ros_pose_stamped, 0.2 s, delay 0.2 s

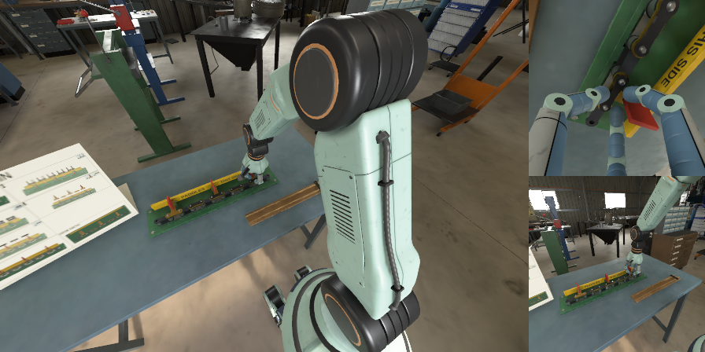R 456 1 61, 14 3 -99, 99 -1 14, 19, tips 0 -18 147, 14 9 147, -15 9 147. Base. Head -28 52. Camera 40 175 642, 54 -29 -79, -47 -88 0
pose: {position: {x: 0.4564, y: 0.0008, z: 0.0614}, orientation: {x: 0.707, y: 0.704, z: 0.061, w: 0.040}}
gripper: {position: 0.0189}
thumb: {thumb_x: 0.0000, thumb_y: -0.0182, thumb_z: 0.1465}
index: {index_x: 0.0145, index_y: 0.0086, index_z: 0.1467}
middle: {middle_x: -0.0150, middle_y: 0.0087, middle_z: 0.1466}
base: {forward: 0.0000, left: 0.0000, turn_left: 0.000}
head: {pan: -0.489, tilt: 0.907}

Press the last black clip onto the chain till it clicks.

pose: {position: {x: 0.4565, y: 0.0007, z: 0.0716}, orientation: {x: 0.707, y: 0.704, z: 0.061, w: 0.040}}
gripper: {position: 0.0203}
thumb: {thumb_x: 0.0000, thumb_y: -0.0182, thumb_z: 0.1466}
index: {index_x: 0.0148, index_y: 0.0086, index_z: 0.1468}
middle: {middle_x: -0.0153, middle_y: 0.0087, middle_z: 0.1465}
